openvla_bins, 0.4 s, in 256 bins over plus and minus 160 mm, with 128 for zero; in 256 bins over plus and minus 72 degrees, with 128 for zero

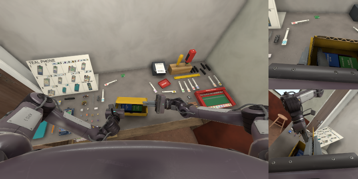R 64 86 661, -100 -2 -8, 4 -98 -19, 2. L -117 107 746, -1 -42 91, 100 -1 1, 22. Base. Head 0 57. Camera 1579, 0 -54 -84

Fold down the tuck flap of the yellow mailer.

128 128 128 128 128 128 1 128 130 125 126 128 129 52 128 128 128 128 128
